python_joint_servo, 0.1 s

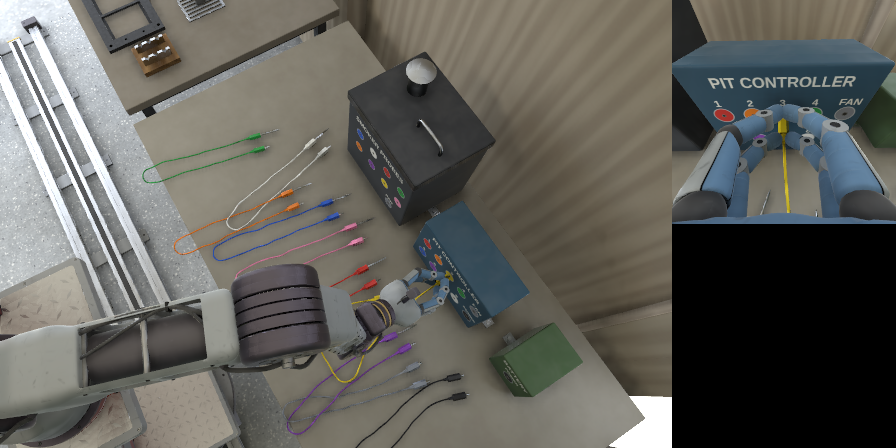R joints 17 71 101 -20 -61 92, 838 -136 133, 93 3 -37, 4 -100 1, 0, tips 18 -6 146, 18 5 146, -18 8 146, -18 -10 146. Torso joints 615. Base. Camera 538 -224 1175, 15 29 -95, 88 -47 0
arm.servo_j([0.291, 1.244, 1.766, -0.348, -1.065, 1.605])
arm.gripper.move(0.000)
arm.move_thumb(0.018, -0.006, 0.146)
arm.move_index(0.018, 0.005, 0.146)
arm.move_middle(-0.018, 0.008, 0.146)
arm.move_ring(-0.018, -0.010, 0.146)
torso.move(0.615)
base.move(0.000, 0.000, 0.000)

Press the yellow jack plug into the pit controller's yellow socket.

arm.servo_j([0.283, 1.252, 1.730, -0.343, -1.054, 1.611])
arm.move_thumb(0.018, 0.002, 0.142)
arm.move_index(0.018, -0.007, 0.140)
arm.move_middle(-0.018, -0.007, 0.140)
arm.move_ring(-0.018, 0.005, 0.141)
